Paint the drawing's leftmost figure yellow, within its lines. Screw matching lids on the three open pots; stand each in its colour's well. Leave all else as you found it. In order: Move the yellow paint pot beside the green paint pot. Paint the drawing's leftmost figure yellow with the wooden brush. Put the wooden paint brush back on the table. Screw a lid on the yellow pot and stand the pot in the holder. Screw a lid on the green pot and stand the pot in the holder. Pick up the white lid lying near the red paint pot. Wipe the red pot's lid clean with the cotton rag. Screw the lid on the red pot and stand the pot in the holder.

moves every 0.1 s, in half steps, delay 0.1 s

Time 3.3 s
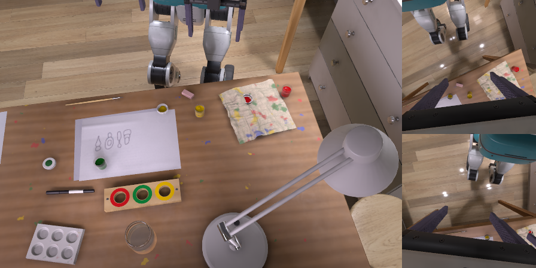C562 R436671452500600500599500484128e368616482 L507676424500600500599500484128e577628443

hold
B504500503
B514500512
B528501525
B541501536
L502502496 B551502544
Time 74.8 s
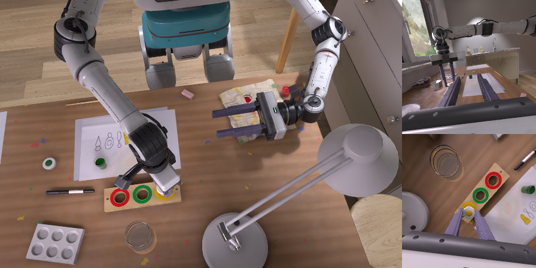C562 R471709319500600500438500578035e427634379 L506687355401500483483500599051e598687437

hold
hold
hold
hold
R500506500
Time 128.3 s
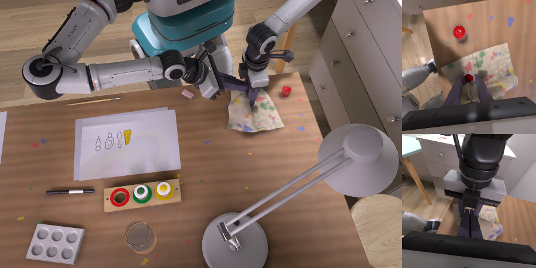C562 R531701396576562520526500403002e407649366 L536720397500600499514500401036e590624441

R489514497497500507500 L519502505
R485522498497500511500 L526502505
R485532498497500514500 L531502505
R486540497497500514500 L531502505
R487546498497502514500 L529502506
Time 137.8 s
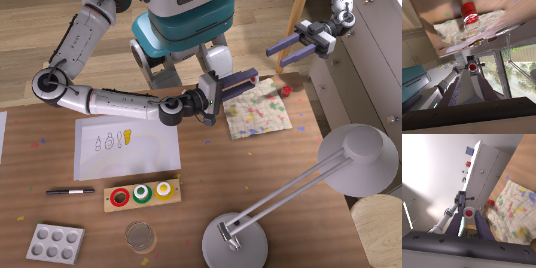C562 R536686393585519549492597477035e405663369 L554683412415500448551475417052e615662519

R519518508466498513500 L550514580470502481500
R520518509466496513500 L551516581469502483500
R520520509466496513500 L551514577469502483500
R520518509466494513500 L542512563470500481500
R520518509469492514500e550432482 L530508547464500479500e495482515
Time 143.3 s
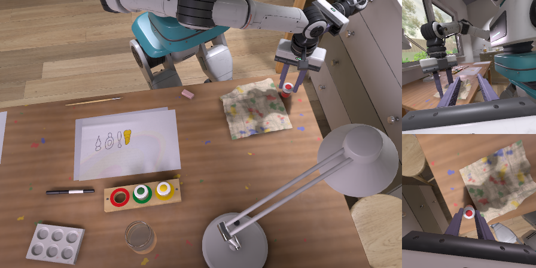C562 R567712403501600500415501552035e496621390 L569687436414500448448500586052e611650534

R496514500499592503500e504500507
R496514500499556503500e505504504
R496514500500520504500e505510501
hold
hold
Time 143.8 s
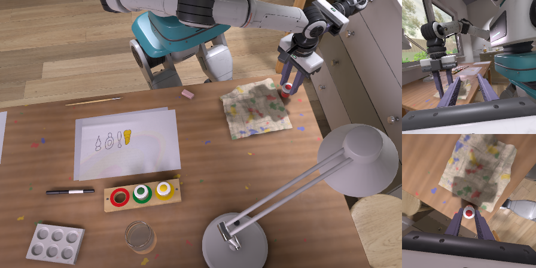C562 R567712403501600500445501584035e497621391 L569687436414500448448500586052e611650534

R495488503501500502500
R491460505
R482432517500494500500
R467424534500488500500
R455428546500488500500
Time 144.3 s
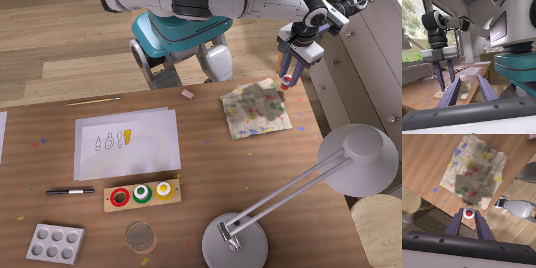C562 R563700407501600500442501581035e492612390 L569687436414500448448500586052e611650534

R448434550501488502500
R446438553501486502500
R447440552501486502500
R456450543501488502500
R467462531501482502500
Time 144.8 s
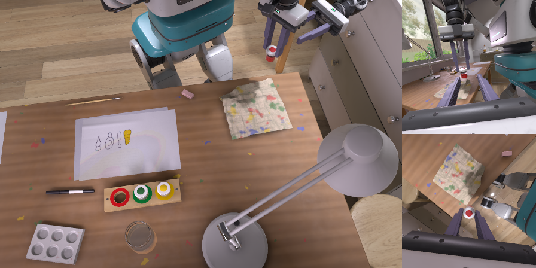C562 R549683420501600499432501573035e482599391 L569687436414500448448500586052e611650534

R482480517501448502500
R495494508501410502500
R500502500501394502500
R502502499500394500500
R502500499499394498500
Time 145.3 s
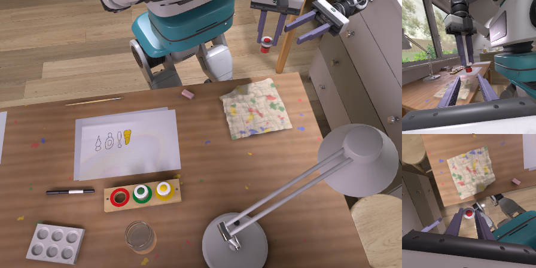C562 R547681423500600500400500504035e482604386 L569687436414500448448500586052e611650534

R500500500499392498500
R500502500500392500500
R500502500498392501500
R500500500500392500500
R500500500500392500500
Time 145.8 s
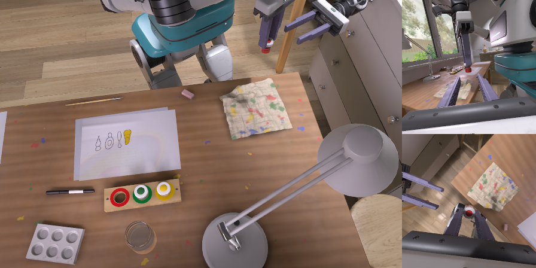C562 R547681423500600500444500417035e484612382 L569687436414500448448500586052e611650534

R500500500500394500500
R500500500500392500500
R500500500500392500500
R500502500500392500500 L496500498
R500502500500392500500 L478500487
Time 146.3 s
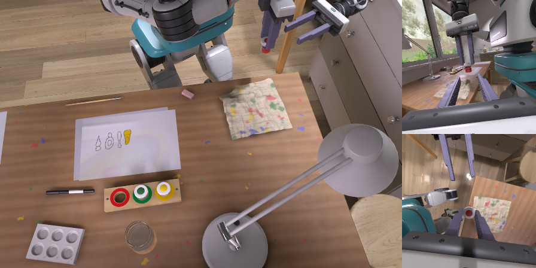C562 R547681423500600500542500409035e485620380 L569687436414500448448500586052e611650534

R500500500498392501500 L457500475
R500500500498392501500 L440500466
R500500500500392500500 L433500461
R500500500501392502500 L434498460e508526474
R500500500500392500500 L438498462e509522472
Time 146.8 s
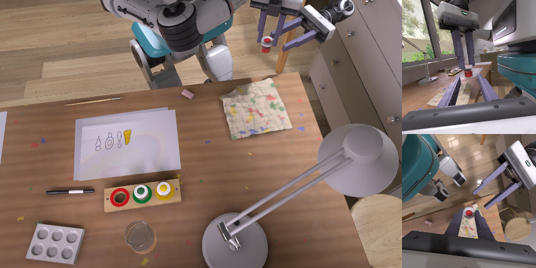C562 R547681423500600500599500489035e487626379 L553687427414500449449500586052e613656529

R500500500500392500500 L449500470
R500500500500400500500e500500500 L461500477
R500500500500438500500 L478500487
R500500500500478500500 L492500495
hold
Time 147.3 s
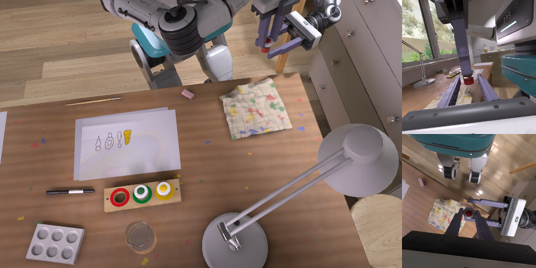C562 R547681423500600500584500555035e487627379 L544687421414500448448500586052e614660525

hold
L501500502500500500466
hold
hold
hold
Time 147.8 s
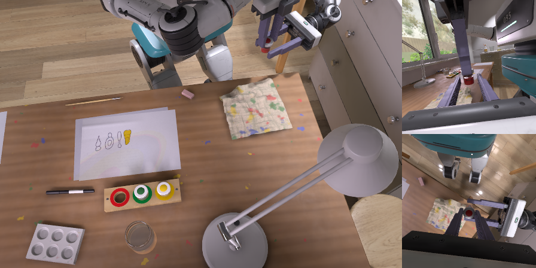C562 R547681423500600500584500555035e487627379 L544687421414500448448500586030e614660525

hold
hold
hold
hold
R500500500500546500500
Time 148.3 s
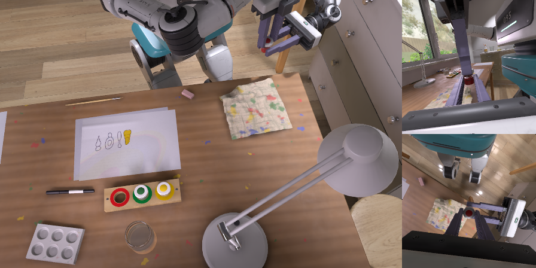C562 R547681423500600500584500555035e487627379 L544687421414500448448500586029e614660525

R500500500500590500500
R500500500499606498500
R502500499499608498500
R502500499499608498500
R502500499499608498500e491472505
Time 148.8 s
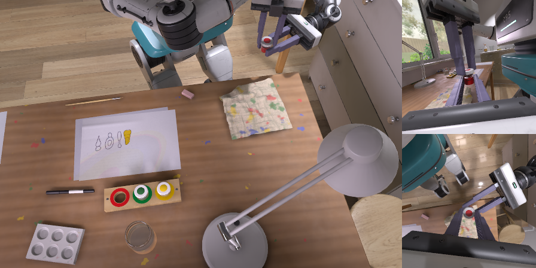C562 R547681423499600501593501464035e486623379 L544687421414500448449501586029e614660525

R502500499498608497500
R501500497496608498500
R501500497496608498500
R501500497496608498500
R502500499496608498500
